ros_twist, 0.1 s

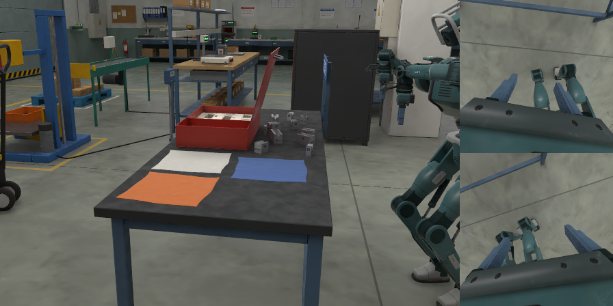R 240 -333 138, -1 0 -100, -33 -94 0, 110. L 346 116 102, 1 0 -100, -38 -92 0, 74. Base. Camera 1250 1941 503, -9 -96 -28, -100 9 1

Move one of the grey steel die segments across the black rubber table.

right_twist: {linear: {x: 0.002, y: 0.001, z: 0.067}, angular: {x: 0.00, y: 0.00, z: 0.00}}
right_gripper: {position: 0.110}
left_twist: {linear: {x: 0.000, y: 0.000, z: 0.079}, angular: {x: 0.00, y: 0.00, z: 0.00}}
left_gripper: {position: 0.074}
cmd_vel: {linear: {x: 0.000, y: 0.000}, angular: {z: 0.00}}
